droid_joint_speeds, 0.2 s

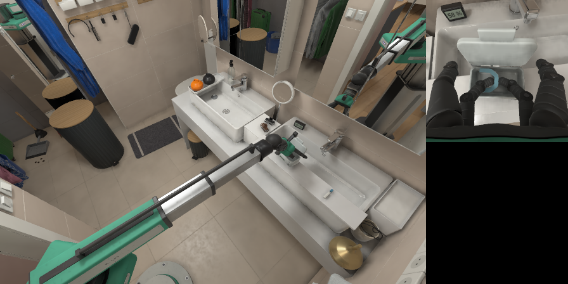R joints 48 175 217 -2 -48 93, 736 -777 208, 42 -51 -75, -77 -64 0, 126, tips 18 -78 146, 18 77 146, -18 10 146, -18 -14 146. Torso joints 830. Camera 58 -518 1079, 62 15 -77, 14 -99 -8

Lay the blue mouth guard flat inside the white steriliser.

[0.01, 0.050, 0.050, 0.03, -0.49, -0.03, 0.00, 0.000, 0.000, 0.000, 0.000, 0.000, 0.000, 0.000, 0.000, 0.000, 0.000, 0.000, 0.000, 0.000]
